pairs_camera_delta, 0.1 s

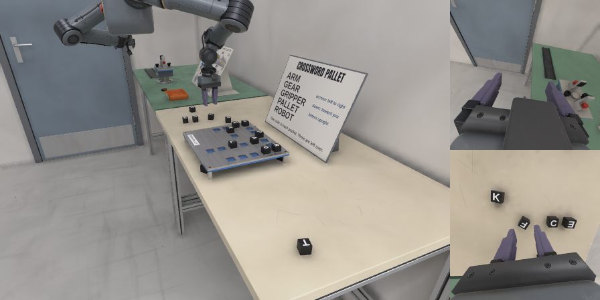R -69 -223 1342, 2 89 45, -87 23 -43, 38. L -637 -657 1824, -32 1 95, 93 -17 32, 94. Base. Camera 1324, -2 -89 -45

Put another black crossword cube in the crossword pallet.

R: position x=-37 y=-18 z=+38 rotation rx=+0.0 ry=-1.8 rz=-0.9 | L: position x=+0 y=-1 z=+0 rotation rx=+0.0 ry=+0.0 rz=+0.1
